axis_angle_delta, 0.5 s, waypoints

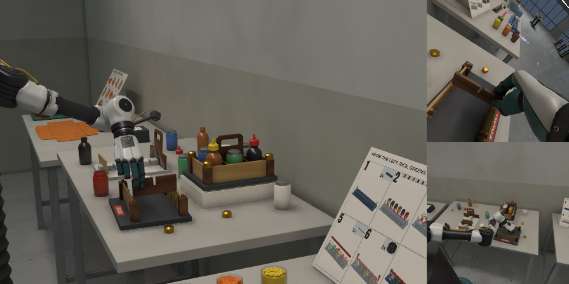R 249 -732 953, 6 -3 -100, -49 -87 0, 0, tips 15 37 124, 24 51 126, 5 52 124, -9 40 61, -19 35 60. Base. Camera -711 -1990 1431, 69 69 -23, 70 -71 -2

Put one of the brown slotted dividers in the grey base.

position: 0.2 0.4 0.0; rotation: -0.71 -0.22 -0.67 0.1; thumb: 0.5 3.5 -1.9; index: -0.5 -1.9 -1.0; middle: -0.1 -1.5 -0.9; ring: 0.0 0.0 0.0; little: 0.1 0.0 0.0
base: 0.0 0.0 0.0
